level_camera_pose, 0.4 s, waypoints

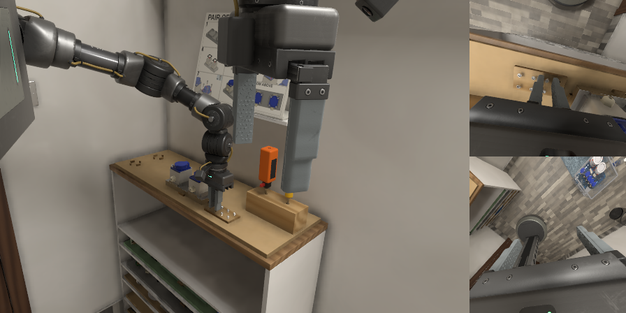R 33 103 292, 0 100 0, 32 0 -95, 110. L -38 521 936, -1 100 0, -72 0 69, 17. Base. Camera 570, 2 35 94, 100 -5 0
R508526323500600500532500405110 L490630484499600500428500569017 B500500500

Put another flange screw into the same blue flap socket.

L491632484500600500428500569017
